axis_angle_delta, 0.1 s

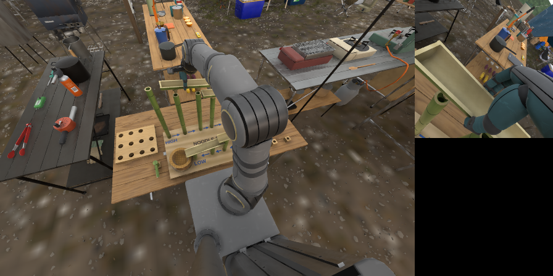R 544 84 410, 0 14 -99, 100 0 0, 40, tips 13 12 104, 16 64 105, 4 65 105. Base. Head -17 59. Camera 5 139 817, 50 -15 -86, -29 -96 0

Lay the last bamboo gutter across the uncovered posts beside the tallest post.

position: 0.0 0.2 -0.5; rotation: -0.85 0.53 0.01 0.1; gripper: 2.5; thumb: 0.0 1.7 -0.3; index: 0.0 -1.1 -0.2; middle: 0.0 -0.6 -0.1
base: 0.0 0.0 0.0
head: 0.1 0.0
